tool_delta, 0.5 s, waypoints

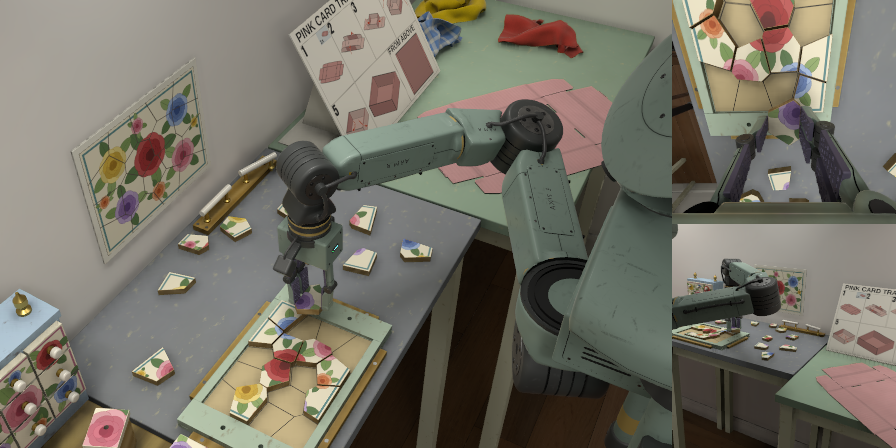R -43 910 834, 0 100 1, -87 0 49, 39. Base. Camera 976, 0 67 74, 100 1 0

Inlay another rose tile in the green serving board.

R621459501500501397494 B500500500
